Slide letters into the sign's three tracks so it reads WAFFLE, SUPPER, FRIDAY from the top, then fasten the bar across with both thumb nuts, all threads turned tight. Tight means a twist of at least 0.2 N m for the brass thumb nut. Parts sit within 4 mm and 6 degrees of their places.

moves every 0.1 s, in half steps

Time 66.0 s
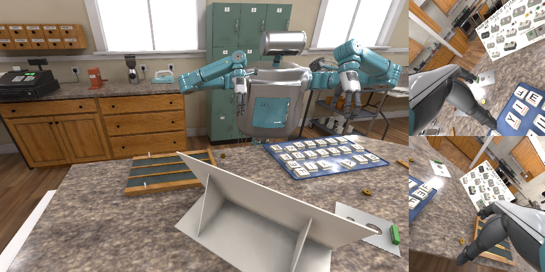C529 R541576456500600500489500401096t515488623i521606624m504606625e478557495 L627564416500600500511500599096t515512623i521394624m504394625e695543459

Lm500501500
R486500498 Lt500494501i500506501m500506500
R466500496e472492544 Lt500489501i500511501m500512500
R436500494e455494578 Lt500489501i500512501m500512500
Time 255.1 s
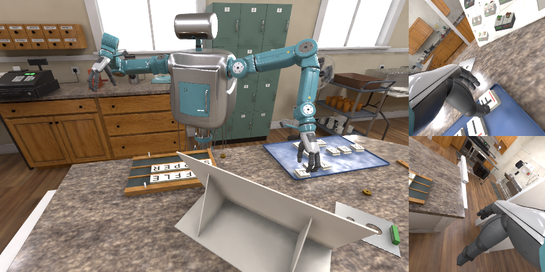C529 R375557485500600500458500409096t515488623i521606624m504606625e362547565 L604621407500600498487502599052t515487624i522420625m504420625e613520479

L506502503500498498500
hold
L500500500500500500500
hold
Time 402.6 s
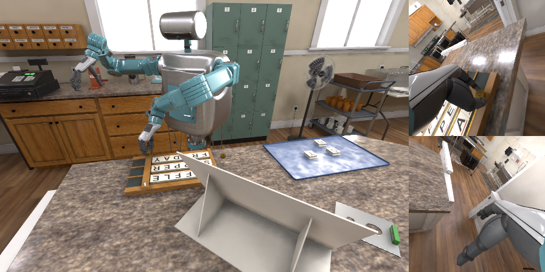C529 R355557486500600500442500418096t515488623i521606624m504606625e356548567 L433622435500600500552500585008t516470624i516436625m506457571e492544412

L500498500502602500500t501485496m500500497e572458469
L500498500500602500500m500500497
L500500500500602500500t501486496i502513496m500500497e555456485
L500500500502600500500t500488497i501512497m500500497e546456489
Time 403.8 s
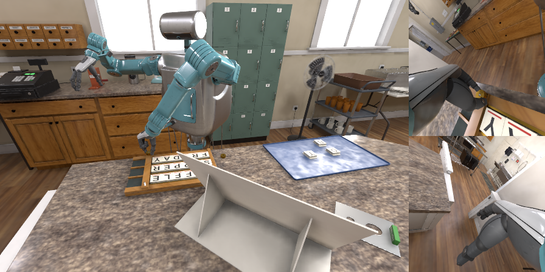C529 R355557486500600500442500418096t515488623i521606624m504606625e356548567 L433622435499600500590501456010t516471625i515436625m507455563e498519412

L500500500500522498500i501510497
L500498500500520500500
L498500502500522500500t499490497i501510497
L498500502500540500500t499491498i502509498e494518497
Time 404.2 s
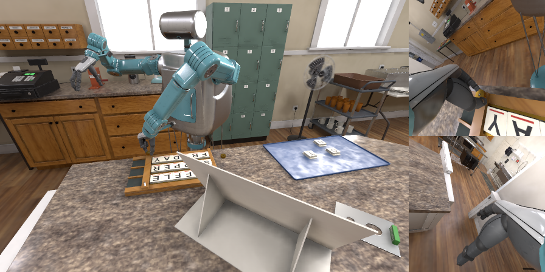C529 R355557486500600500442500418096t515488623i521606624m504606625e357547567 L433622435500600500581500442010t516470625i515436625m507455563e497520412

L498498502500572502500t499492497i501507498e489540492
L498498502500594502500e487562492
L498498502500600500500t499491498e481580495
L498498500500590500500t500495499i501503499e471578503
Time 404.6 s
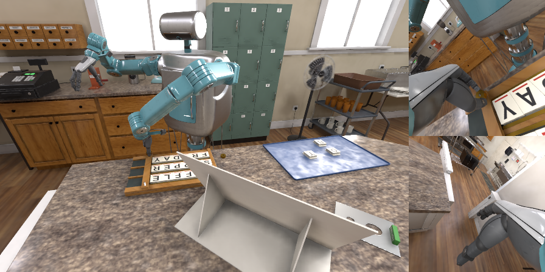C529 R355557486500600500442500418096t515488623i521606624m504606625e356548567 L433622435500600500524500403010t516471624i515436625m507455563e495532411

L498498500500572500500t500499500i500499500e468562511
L498500502500542500500t500501500e483542507
L498500502498504500500t499502500i500499500
L500500500498464500500t499502500i500498500
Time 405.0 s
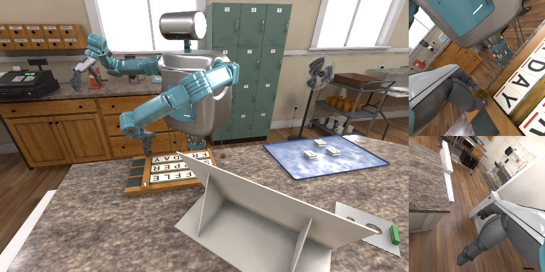C529 R355557486500600500442500418096t515488623i521606624m504606625e356548567 L433622435500600500501500400013t516473625i515434625m507455563e492541412

L500500500500426500500t499503500i500497500
L500500500500402500500t500505500i500497500m500501504
L500500502502396500500t500503500m500500506
L500498502502414502500i500498500m500500506
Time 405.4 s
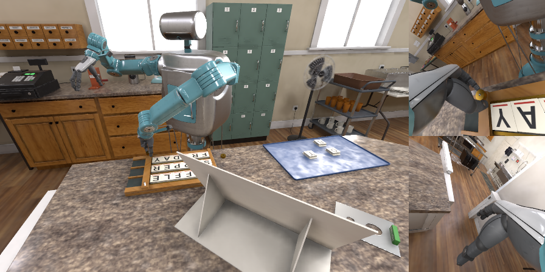C529 R355557486500600500442500418096t515488623i521606624m504606625e356548567 L433622435501600500567499426019t516477625i515431625m507456568e503533407

L500498500502448502500m500500506
L500500500500472500500m500501505
L500500500500482500500
L500500500500482500500m499500502
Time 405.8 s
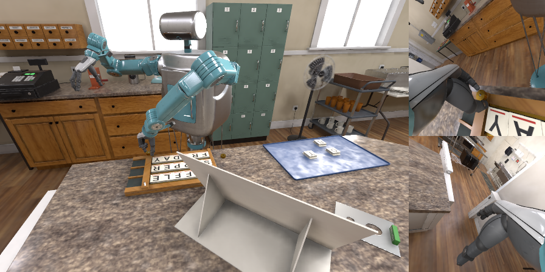C529 R355557486500600500442500418096t515488623i521606624m504606625e356548567 L433622435500600500582500442019t516477625i515430625m507457573e503526408

L502500500500482500500
L500500500500482500500
L500500502500482500500
L500500500500482500500
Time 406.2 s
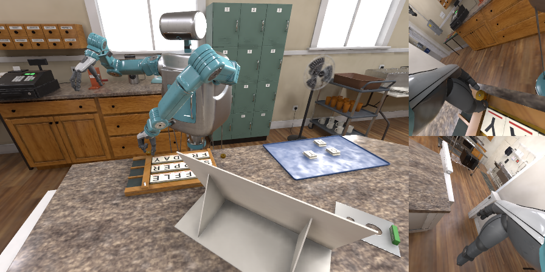C529 R355557486500600500442500418096t515488623i521606624m504606625e356548567 L433622435500600500588500453019t516477625i515429625m506457574e501522410

L500500500500484500500
L498498502502484502500
L500500500500480502500e490484509
L500500498498476500500e495490505
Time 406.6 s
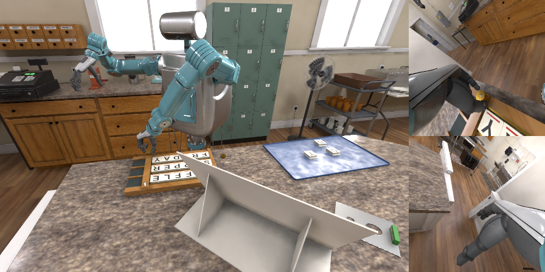C529 R355557486500600500442500418096t515488623i521606624m504606625e356548567 L433622435499600500594501467019t516477625i515429625m506457574e499519412

L502502498498472498500
L504502499500468498500
L502500500500468498500
L500500500500470500500e500506498
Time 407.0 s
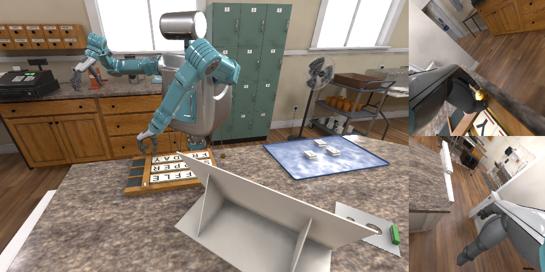C529 R355557486500600500442500418096t515488623i521606624m504606625e356548567 L433622435500600500599500486019t516477625i515429625m506457574e498518412

L498500500500470500500
L498500500500460500500e508516491
L498500502500434502500e516554478
L500500502500408502500e517588472
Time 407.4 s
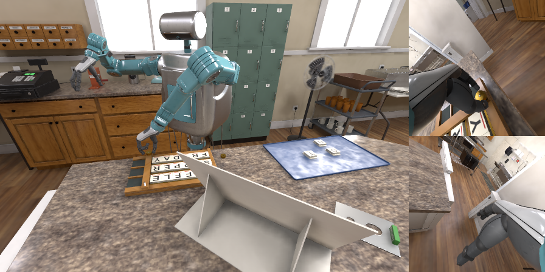C529 R355557487500600500442500418096t515488623i521606624m504606625e356548567 L432622435499600500598500521019t516477625i515429625m506457574e500524410

L502500498500398500500e494596487
L502502498500396498500
L498498500498396500500
L498500502498394500500t500498500i500502500e436566530
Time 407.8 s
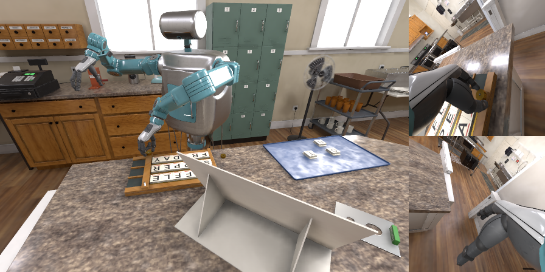C529 R355557487500600500442500418096t515488623i521606624m504606625e357547567 L433622435500600501548499588019t516477625i515429625m506457574e494540410

L498500500498394500500t500494499i500503500
L500502500498404500500t500499500i500499500
L498500502498428500500t500495500i500504500
L498500502498460500500
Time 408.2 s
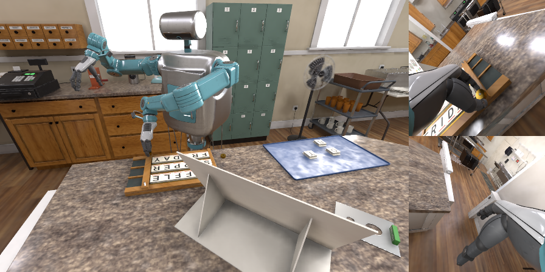C529 R355557487500600500442500418096t515488623i521606624m504606625e356548567 L433622435500600501488499599013t516472625i516432625m506457574e484551417

L498500500498498502500
L498500498500534502500e512482490
L498500498500568500500t500488496i501512496m500500498
L500500498500592500500t502477492i503522493m500500497e548458467
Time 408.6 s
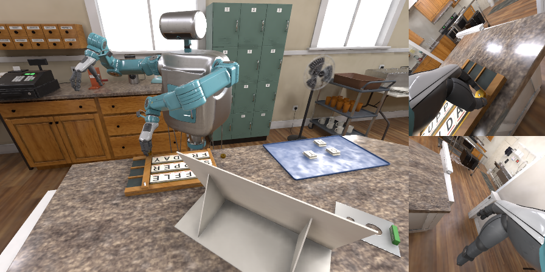C529 R355557486500600500442500418096t515488623i521606624m504606625e356548567 L433622435500600500512500599010t516470624i515434625m506457573e487549415

L500500498500600500500t502476491i504523492m500500497
L502500498500602500500t501476491m500500497e569456465
L502500498500602500500t500478492i502520493m500500497
L500500498500602500500t500480493i501518494m501500497e569456475
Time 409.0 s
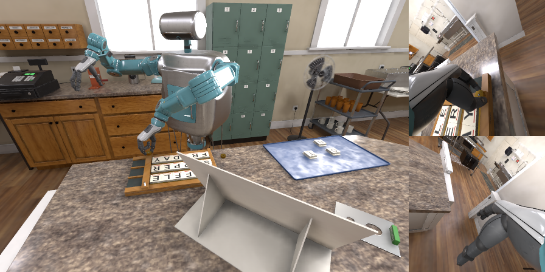C529 R355557487500600500442500418096t515488623i521606624m504606625e356548567 L433622435500600500582500557007t517469624i516437625m506457569e500540408

L501500496502602500500t499481493i501517494m501500497
L503500496502602500500t499483494i502515495m500500497
L501500496502600500500t499485495i502513496m500500497
L499500496500590500500t498486496i502512496m500500497
